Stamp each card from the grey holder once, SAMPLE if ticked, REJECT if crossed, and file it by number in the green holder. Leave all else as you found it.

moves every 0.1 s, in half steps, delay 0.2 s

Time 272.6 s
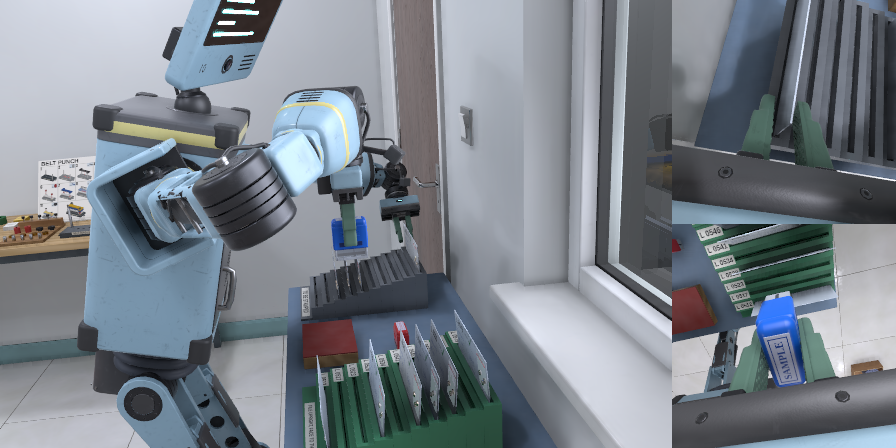C516 R500580503500600500506500400026e470541433 L540637679507571430400505495019e464583693

hold
hold
hold
L500498500
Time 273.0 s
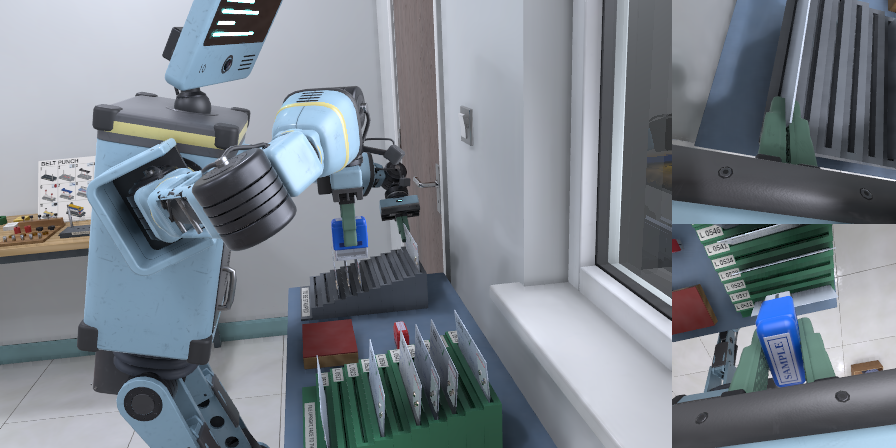C516 R500580503500600500506500400026e470541433 L540637679507571430400505495000e464583693

L500494500
L498478501e493484511
L497460499
L497454499
L497456495
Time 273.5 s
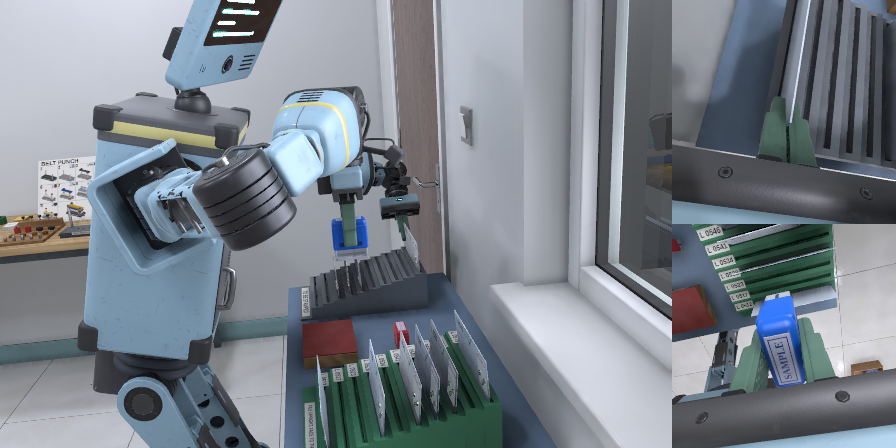C516 R500580503500600500506500400026e470542433 L540634679507571430400505495000e462580695

L494466478499496503500
L489476455498494508500
L481478430497492514500
L474476410494488517500
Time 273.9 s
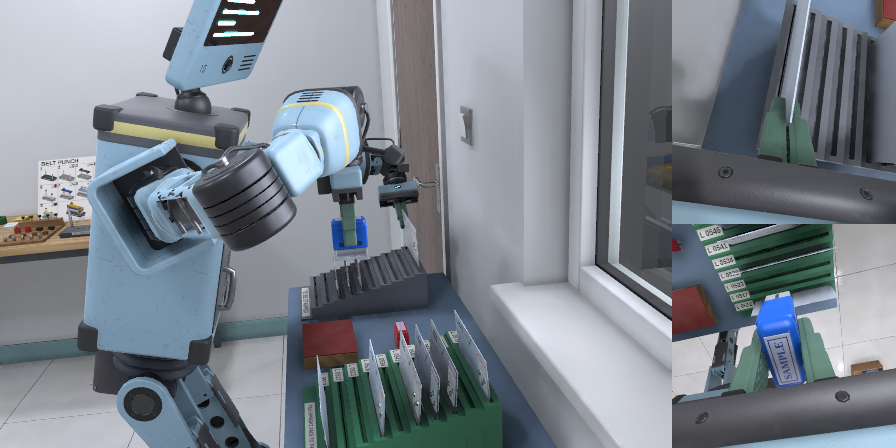C516 R500580503500600500506500400026e470541433 L538626675507571430400503493000e458577699

L468478400493486520500
L466482397492488521500
L465484395490488522500
L464486396487486524500
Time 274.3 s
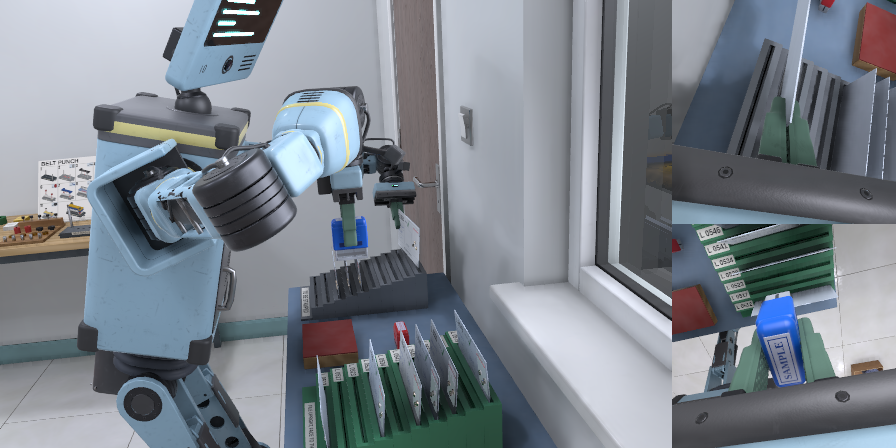C516 R500580503500600500506500400026e470541433 L532621655504569428402489484000e453576702

L460490398485486525500e494500501
L458492399484486524500
L457492400482486525500
L453498405479486527500
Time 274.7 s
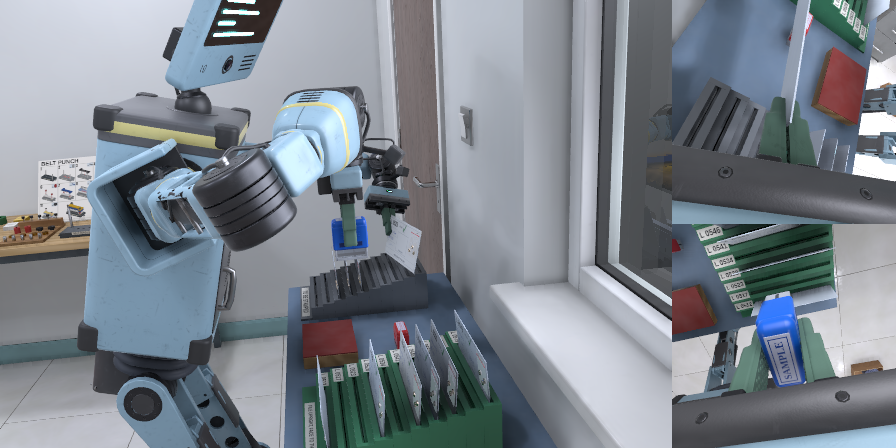C516 R500580503500600500506500400026e470541433 L524618632499562422408470477000e451577702

L453500409478484525500
L453504417478482525500
L450506425475482524500
L452508431474482523500
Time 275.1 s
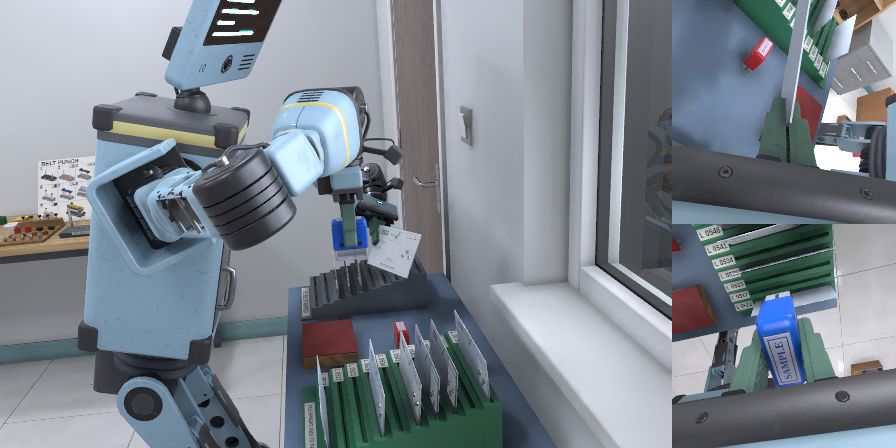C516 R500580503500600500506500400026e470541433 L513618611498549413419449473000e450581702

L453510442476482522500
R499502503 L454514446477482521500
R497512518 L452518452477482521500
R492524537 L451520457476480519500
